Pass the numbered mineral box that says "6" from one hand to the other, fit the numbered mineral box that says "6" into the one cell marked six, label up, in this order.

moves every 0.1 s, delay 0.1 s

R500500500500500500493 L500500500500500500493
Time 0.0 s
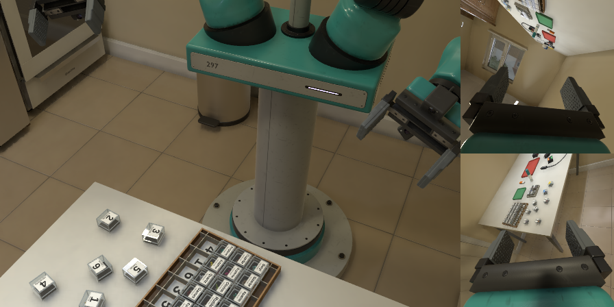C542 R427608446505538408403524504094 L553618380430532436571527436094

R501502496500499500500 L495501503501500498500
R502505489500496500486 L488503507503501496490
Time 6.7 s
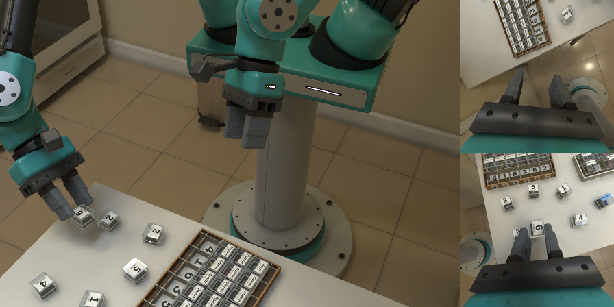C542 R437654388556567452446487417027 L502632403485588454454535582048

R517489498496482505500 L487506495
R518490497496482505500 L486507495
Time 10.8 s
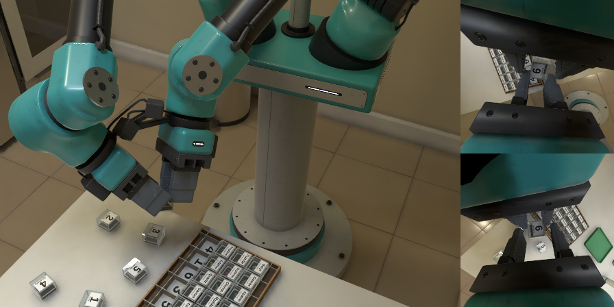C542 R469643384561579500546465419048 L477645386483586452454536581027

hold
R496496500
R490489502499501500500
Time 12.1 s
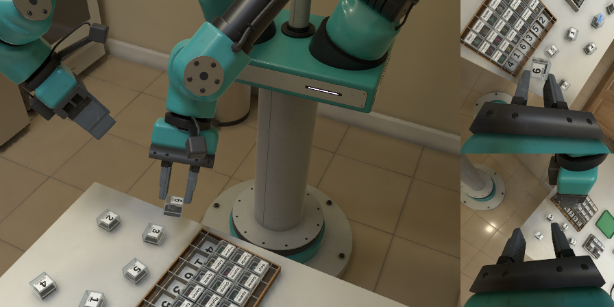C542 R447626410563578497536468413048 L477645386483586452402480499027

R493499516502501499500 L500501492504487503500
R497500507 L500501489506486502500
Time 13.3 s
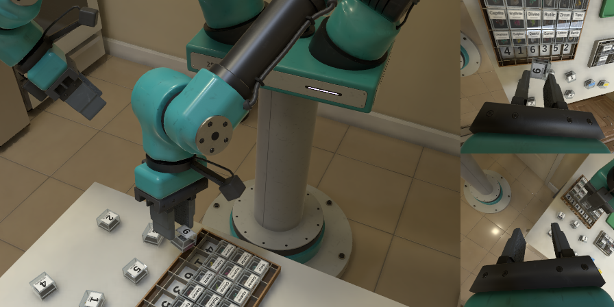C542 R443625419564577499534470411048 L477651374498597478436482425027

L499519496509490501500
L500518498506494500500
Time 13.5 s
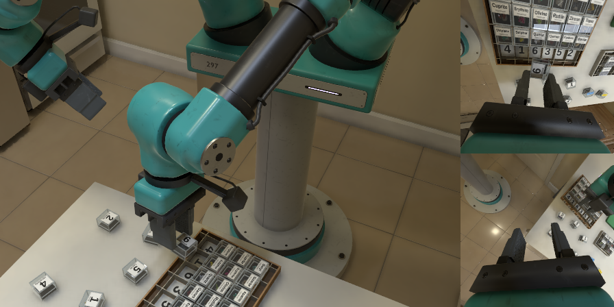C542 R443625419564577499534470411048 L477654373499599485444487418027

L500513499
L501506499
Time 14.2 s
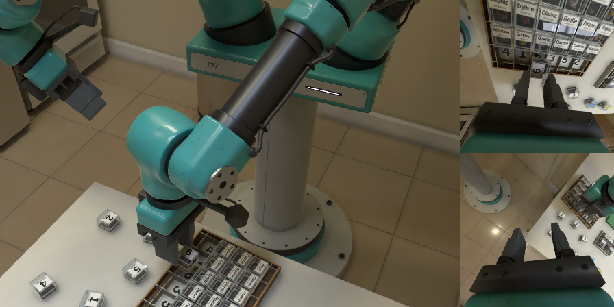C542 R443625419564577499534470411048 L477660372499600490449491414027

L500508499
L500508500
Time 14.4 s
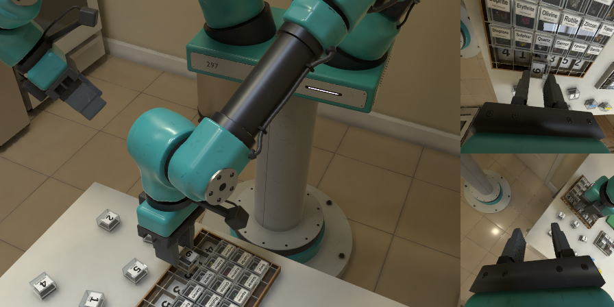C542 R443625419564577499534470411048 L477661372500600490449492414027

L500506500
L500504500
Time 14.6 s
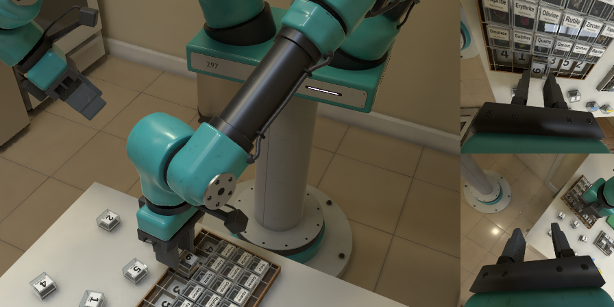C542 R443625419564577499534470411048 L477663372500600490449492414027

hold
L500501500
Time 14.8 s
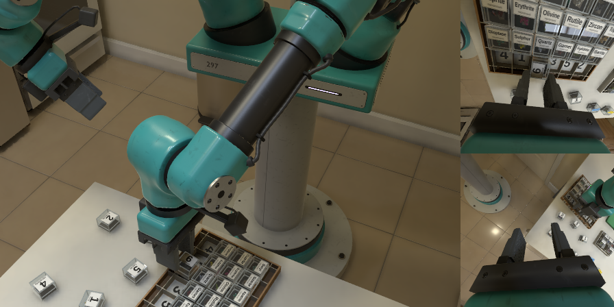C542 R443625419564577499534470411048 L477664372500600490449492414027

L501501500
L502501500
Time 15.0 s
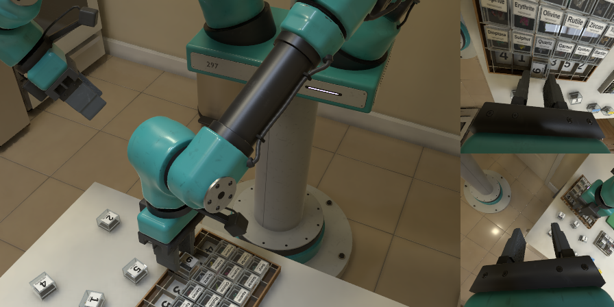C542 R443625419564577499534470411048 L477664372500600490449492414027

L501501500500500499500
L500501500501500497500
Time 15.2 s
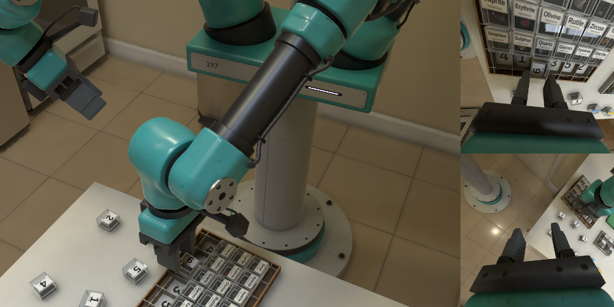C542 R443625419564577499534470411048 L478664372500600490449492414027

L500503500501500495500
L499504500501500493500
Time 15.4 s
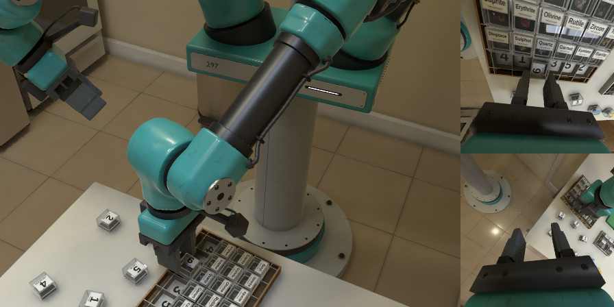C542 R443625419564577499534470411048 L478665372502600491449494414027

L499506500502500493500
L499506500502500495500
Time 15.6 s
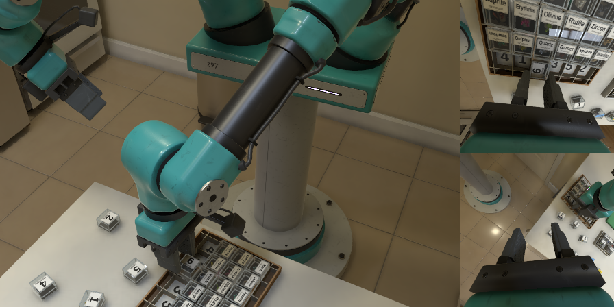C542 R443625419564577499534470411048 L478665372507599492448497414027

L499506499
L499504500500500499500
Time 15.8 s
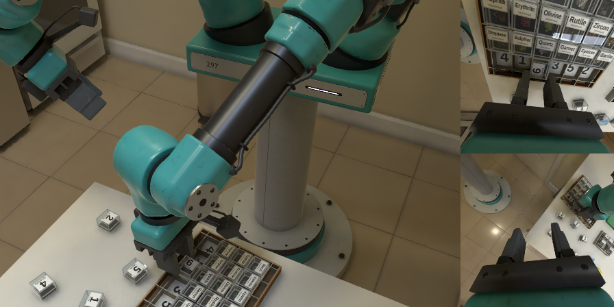C542 R443625418564577499534470411048 L478667372511599494448500414027

L500503500
hold
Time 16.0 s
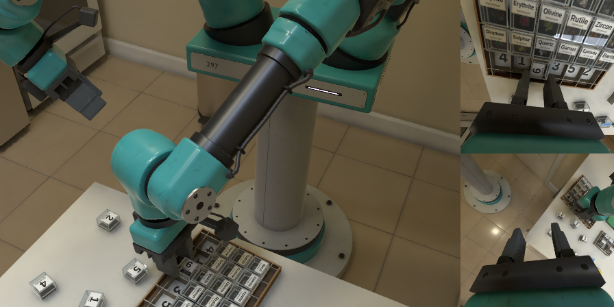C542 R443625419564577499534470411048 L477668372512599494448501414027

hold
L500500500500500500511
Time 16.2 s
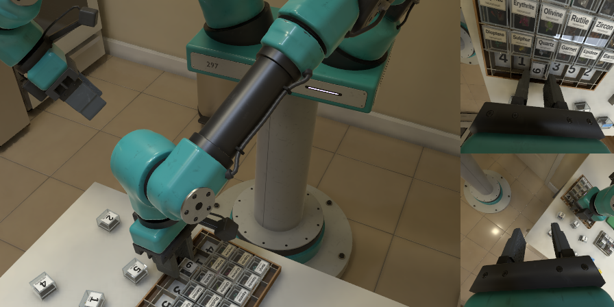C542 R443625419564577499534470411048 L477668372512599494448501414027

hold
hold
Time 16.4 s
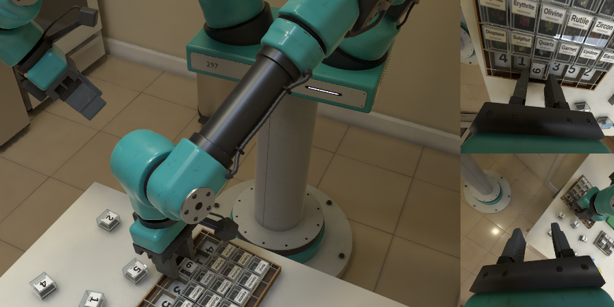C542 R443625419564577499534470411048 L477668372512599494448501414035

hold
L500498500500500500510
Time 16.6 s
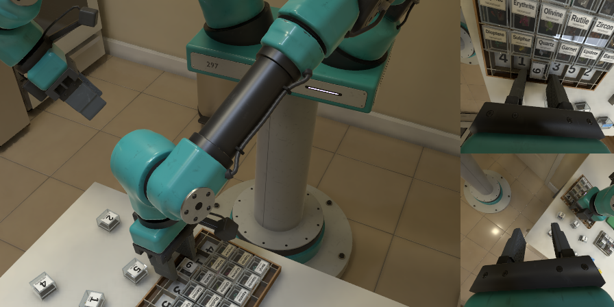C542 R443625419564577499534470411048 L477668372512599494448501414038

L501489500
L502477502499500501507
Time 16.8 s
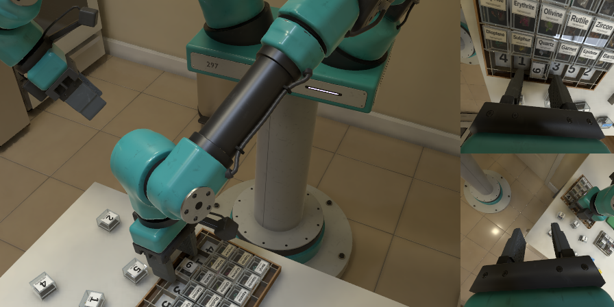C542 R443625419564577499534470411048 L477667372512599494448501414048

L504464506495500504500
L507457510491500506505
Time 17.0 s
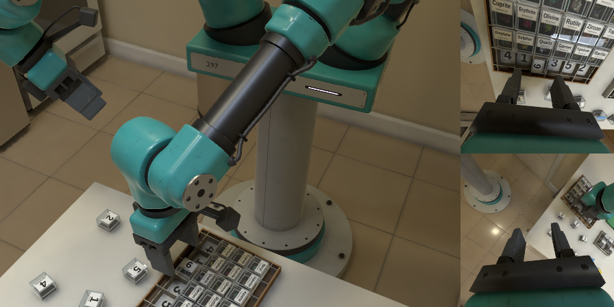C542 R443625419564577499534470411048 L478661373511599492449499414054

L510457513488500509500
L511465515486500510506
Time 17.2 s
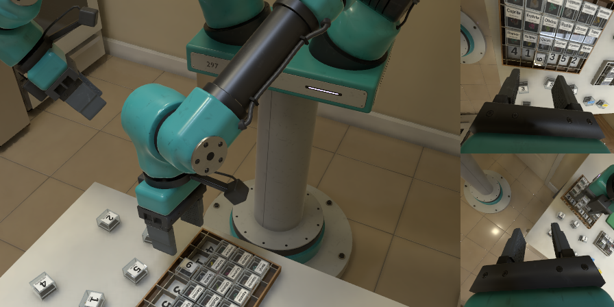C542 R443625419564577499534470411048 L480651375505599484449489415059

L512469517485500511500
L512474518485500511505
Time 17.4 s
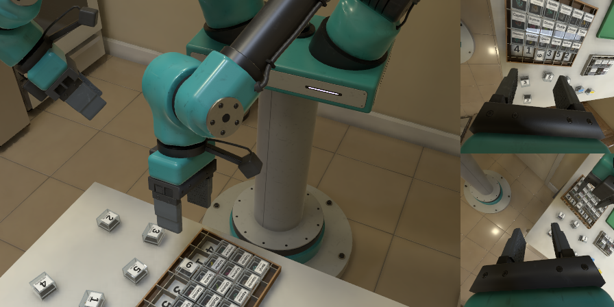C542 R443625419564577499534470411048 L482644378498596473450475417065

L511480515489500509500
L508487511493500506500
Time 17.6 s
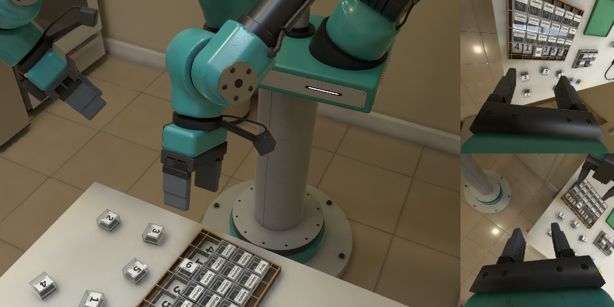C542 R443625419564577499534470411048 L485639382490592462453462420070

L504494505
hold
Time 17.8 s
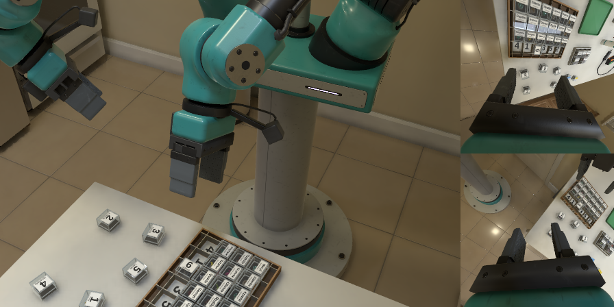C542 R443625419564577499534470411048 L486636384487590458454457422070

L500501500500500500500
hold
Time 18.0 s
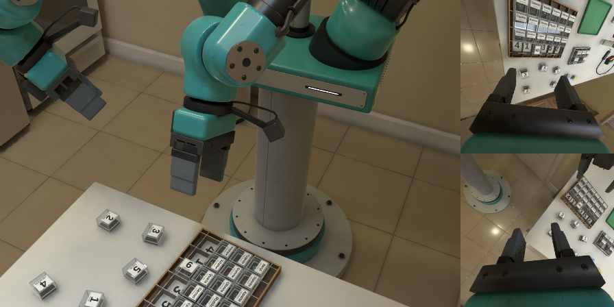C542 R443625419564577499534470411048 L486636384487590458454457422070

hold
hold
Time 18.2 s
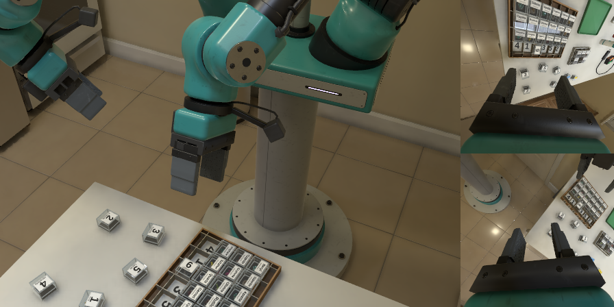C542 R443625419564577499534470411048 L486636384486590458454457422070

hold
hold
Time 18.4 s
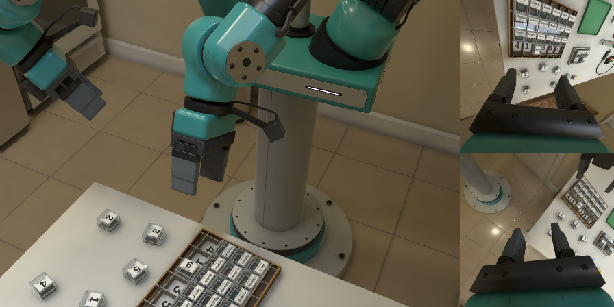C542 R443625419564577499534470411048 L486636384486590458454457422070

hold
hold
